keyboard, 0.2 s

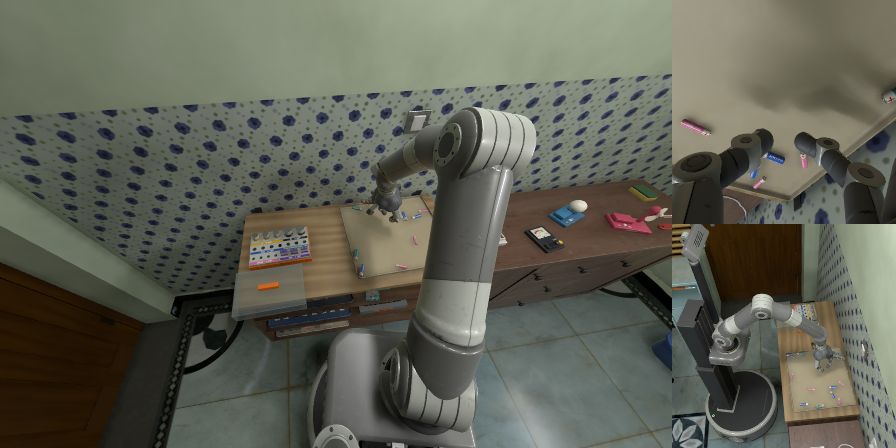R 221 720 627, 21 96 18, -60 -2 80, 22, tips 0 -24 176, 30 122 159, 0 21 178, -30 125 157. Base. Camera 1652, 0 78 63, 100 0 0

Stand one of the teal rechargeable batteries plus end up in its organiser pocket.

> a7 w5 k1 q8
